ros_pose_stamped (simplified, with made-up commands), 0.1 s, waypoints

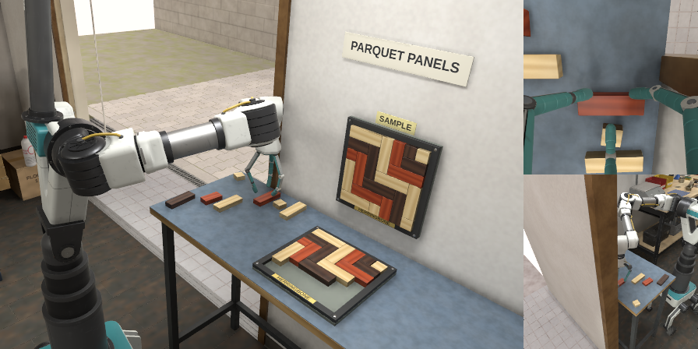R 668 -35 42, 0 0 -100, 94 -35 0, 57, tips 0 -35 200, 30 18 200, -30 17 200. Base. Camera -162 -1114 797, 53 71 -46, 81 -58 5
pose: {position: {x: 0.6680, y: -0.0351, z: 0.0416}, orientation: {x: 0.822, y: 0.570, z: 0.000, w: 0.000}}
gripper: {position: 0.0568}
thumb: {thumb_x: 0.0000, thumb_y: -0.0348, thumb_z: 0.1995}
index: {index_x: 0.0304, index_y: 0.0176, index_z: 0.1996}
middle: {middle_x: -0.0299, middle_y: 0.0172, middle_z: 0.1995}
base: {forward: 0.0000, left: 0.0000, turn_left: 0.000}

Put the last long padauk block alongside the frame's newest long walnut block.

pose: {position: {x: 0.6680, y: -0.0351, z: 0.0316}, orientation: {x: 0.825, y: 0.566, z: 0.001, w: 0.001}}
gripper: {position: 0.0564}
thumb: {thumb_x: 0.0000, thumb_y: -0.0336, thumb_z: 0.1992}
index: {index_x: 0.0305, index_y: 0.0180, index_z: 0.1995}
middle: {middle_x: -0.0298, middle_y: 0.0165, middle_z: 0.1992}
